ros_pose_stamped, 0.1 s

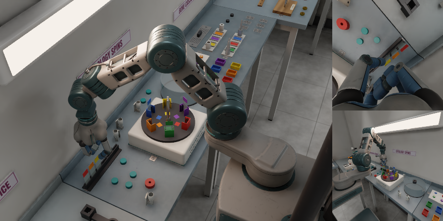R 595 146 104, 0 0 -100, 100 0 0, 22, tips 0 -20 157, -23 0 96, 0 20 157, 16 0 128. Base. Camera 25 736 1055, 33 -64 -69, -89 -45 -1
pose: {position: {x: 0.5955, y: 0.1461, z: 0.1036}, orientation: {x: -0.705, y: -0.709, z: 0.001, w: 0.001}}
gripper: {position: 0.0215}
thumb: {thumb_x: 0.0000, thumb_y: -0.0202, thumb_z: 0.1572}
index: {index_x: -0.0225, index_y: 0.0000, index_z: 0.0964}
middle: {middle_x: 0.0000, middle_y: 0.0203, middle_z: 0.1574}
ring: {ring_x: 0.0157, ring_y: 0.0000, ring_z: 0.1279}
base: {forward: 0.0000, left: 0.0000, turn_left: 0.000}

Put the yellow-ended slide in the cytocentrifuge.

pose: {position: {x: 0.5959, y: 0.1454, z: 0.0894}, orientation: {x: -0.705, y: -0.709, z: 0.001, w: 0.001}}
gripper: {position: 0.0212}
thumb: {thumb_x: 0.0000, thumb_y: -0.0207, thumb_z: 0.1571}
index: {index_x: -0.0234, index_y: 0.0000, index_z: 0.0979}
middle: {middle_x: 0.0000, middle_y: 0.0208, middle_z: 0.1576}
ring: {ring_x: 0.0188, ring_y: 0.0000, ring_z: 0.1247}
base: {forward: 0.0001, left: 0.0000, turn_left: 0.000}
